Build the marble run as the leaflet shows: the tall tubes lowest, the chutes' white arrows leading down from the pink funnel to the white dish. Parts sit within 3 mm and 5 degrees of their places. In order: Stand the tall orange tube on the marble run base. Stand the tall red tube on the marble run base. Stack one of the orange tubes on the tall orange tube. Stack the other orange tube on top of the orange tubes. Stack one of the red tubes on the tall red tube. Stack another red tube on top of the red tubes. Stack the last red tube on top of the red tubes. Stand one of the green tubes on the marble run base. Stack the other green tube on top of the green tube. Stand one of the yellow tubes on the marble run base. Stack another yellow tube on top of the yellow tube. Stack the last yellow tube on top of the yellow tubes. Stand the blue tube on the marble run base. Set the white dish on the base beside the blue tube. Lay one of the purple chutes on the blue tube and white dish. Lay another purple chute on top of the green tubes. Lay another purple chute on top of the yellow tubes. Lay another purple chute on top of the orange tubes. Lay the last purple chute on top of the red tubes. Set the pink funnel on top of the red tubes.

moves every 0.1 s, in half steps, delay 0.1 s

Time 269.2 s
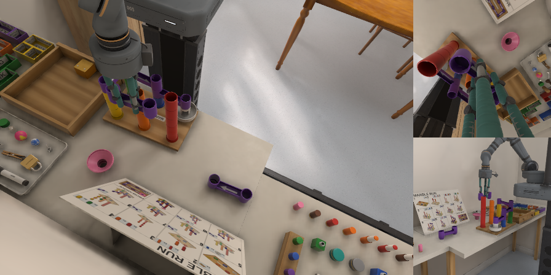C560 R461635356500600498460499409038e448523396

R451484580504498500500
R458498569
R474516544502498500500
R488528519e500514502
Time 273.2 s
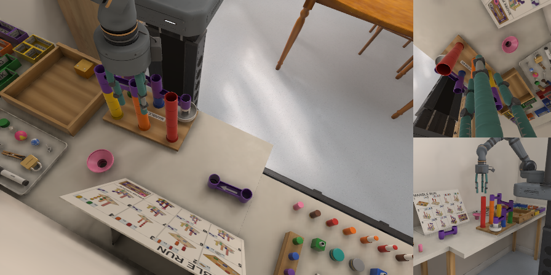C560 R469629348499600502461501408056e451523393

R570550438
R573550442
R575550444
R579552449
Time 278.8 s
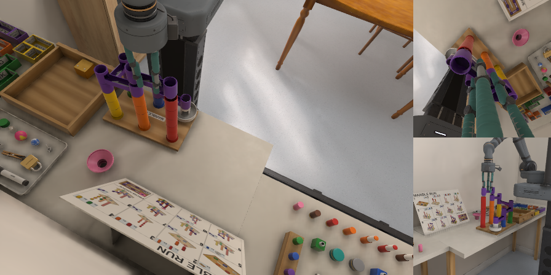C560 R476625363500600500461500408038e451517404

R500506500
R500510502
R502510500
R502510500
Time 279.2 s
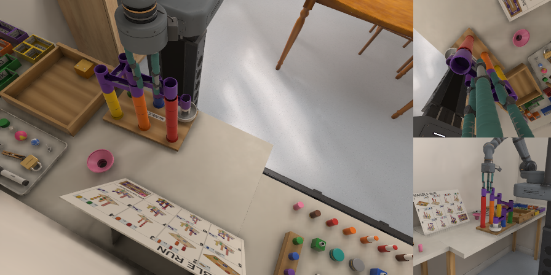C560 R476626363500600500462500408038e451518404

R500510500
R498510500
hold
hold
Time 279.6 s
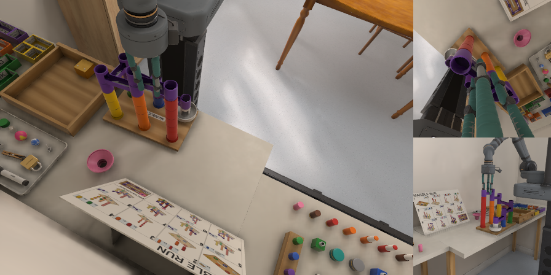C560 R476629363500600500462500408038e452518403

hold
R500500500500500500518
hold
hold
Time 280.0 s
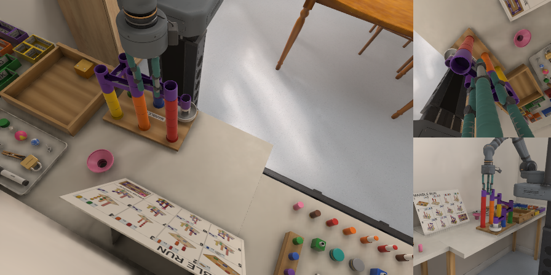C560 R476629363500600500462500408039e452518403

hold
hold
hold
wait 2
R500476500
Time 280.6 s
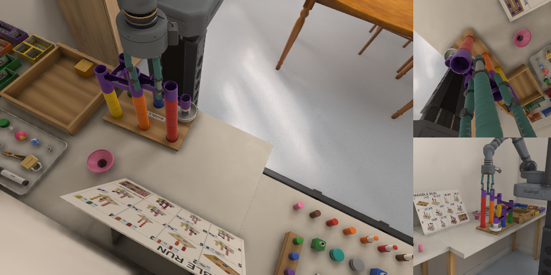C560 R476629363500600500462500408056e452518403

R500448500
R498428496
R493422491
R484444476
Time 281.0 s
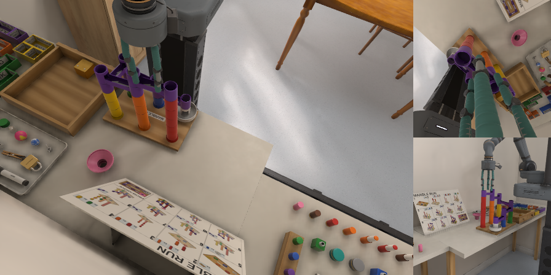C560 R476619363501600500462500408056e449515407

R475476464500500502509
R462514448
R451542437502500502519
R445560437e493536443
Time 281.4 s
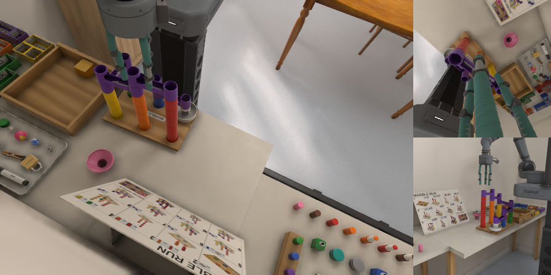C560 R470613355500600500462500407062e447515404

R445568441498500500516
R442572451
R442574457498502500517
R441578461
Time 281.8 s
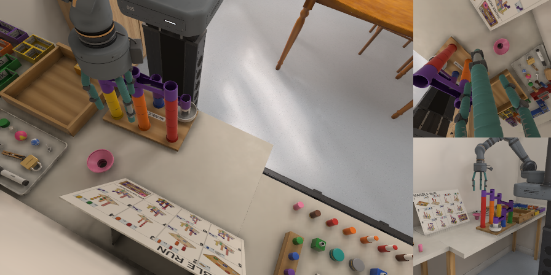C560 R458627343500600501462501407086e445524391

R441580465
R440582473
R442584477
R448586479
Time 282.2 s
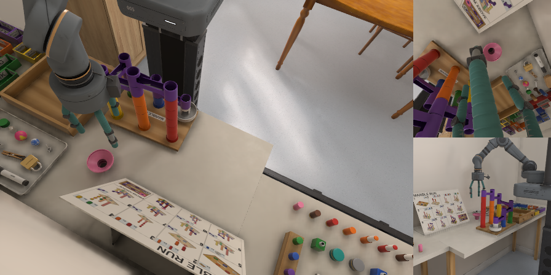C560 R444647335500600502461502408096e439537378

R453590482
R467592487e480568472
R481592492
R492578497496500502500
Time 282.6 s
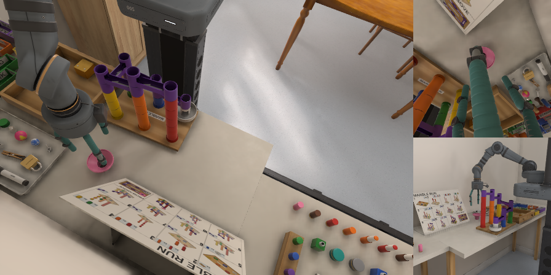C560 R436664332501600502461502408096e435547372

R498558500
R500530500
R500508500
hold
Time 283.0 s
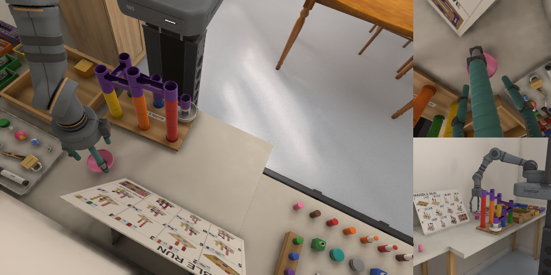C560 R434677332500600500461500408096e434557368

hold
R502520500
R504540500
R502540500
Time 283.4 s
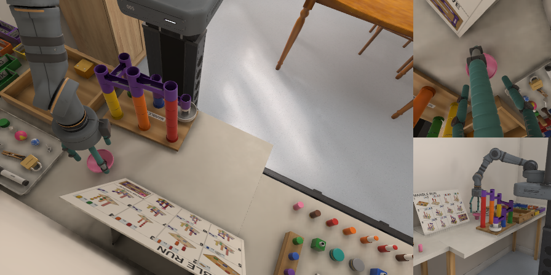C560 R434679332500600500461500408096e434558368

R500530498500500500478
R500516498
R500506500
hold
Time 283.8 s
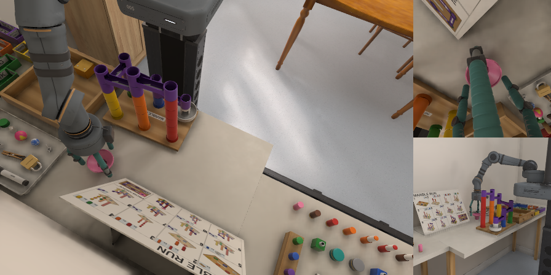C560 R435686332500600500461500408093e435563365

hold
hold
hold
R500500500500500500495
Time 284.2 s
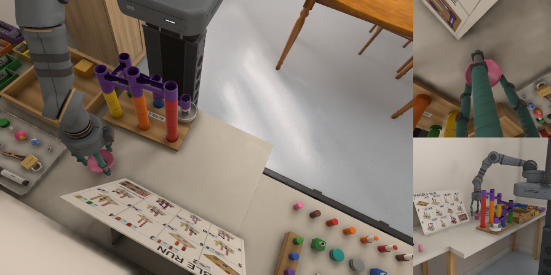C560 R435686332500600500461500408078e435563365

hold
hold
R502478502
R506452505
